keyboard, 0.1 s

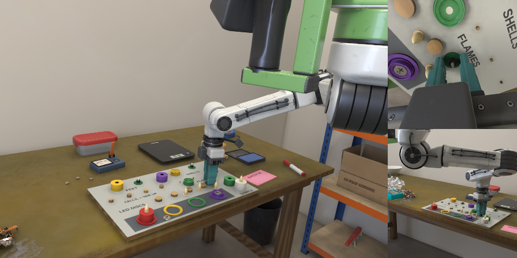R 88 460 950, 0 100 0, -30 0 95, 25. Camera 1234, 2 29 96, 100 -7 0

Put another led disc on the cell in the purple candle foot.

> d1 f1
